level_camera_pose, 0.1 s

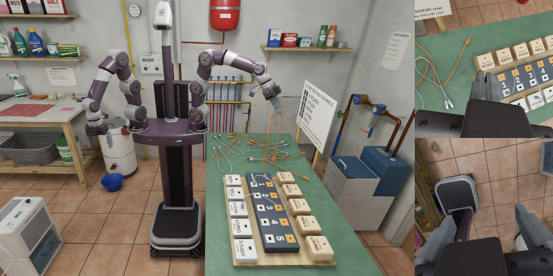R -558 628 1050, 0 100 0, -100 0 1, 94. L 361 427 1070, 47 83 -31, -44 -9 -89, 2. Base. Camera 823, 1 48 88, 100 -1 0
R361657513500600500400500501094 L590607517547583469456491411002 B500500500

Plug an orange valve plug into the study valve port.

L586617516537590476476484404000
